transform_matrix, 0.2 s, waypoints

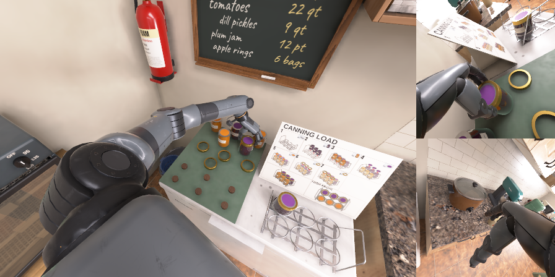R 432 -500 442, 2 -1 -100, 82 -57 2, 96, tips 17 -13 122, 29 106 123, 6 107 125, -18 107 121. L 661 242 111, -1 1 -100, -36 93 1, 64, tips 17 -6 123, 27 -87 125, 6 -88 124, -14 -43 56. Base. Camera 113 50 739, 50 43 -75, 65 -76 0
right matrix: 0.574 0.818 0.016 0.432 0.819 -0.574 -0.013 -0.500 -0.002 0.021 -1.000 0.442; gripper: 0.096; thumb: 0.017 -0.013 0.122; index: 0.029 0.106 0.123; middle: 0.006 0.107 0.125; ring: -0.018 0.107 0.121
left matrix: -0.934 -0.358 -0.007 0.661 -0.358 0.933 0.011 0.242 0.002 0.013 -1.000 0.111; gripper: 0.064; thumb: 0.017 -0.006 0.123; index: 0.027 -0.087 0.125; middle: 0.006 -0.088 0.124; ring: -0.014 -0.043 0.056
base: 0.000 0.000 0.000

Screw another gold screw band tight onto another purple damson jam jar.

right matrix: 0.574 0.818 0.018 0.429 0.819 -0.574 -0.014 -0.500 -0.001 0.023 -1.000 0.443
left matrix: -0.793 -0.609 -0.004 0.659 -0.609 0.793 0.016 0.241 -0.006 0.015 -1.000 0.116; gripper: 0.050; thumb: 0.019 -0.041 0.118; index: 0.026 -0.071 0.124; middle: 0.006 -0.070 0.121
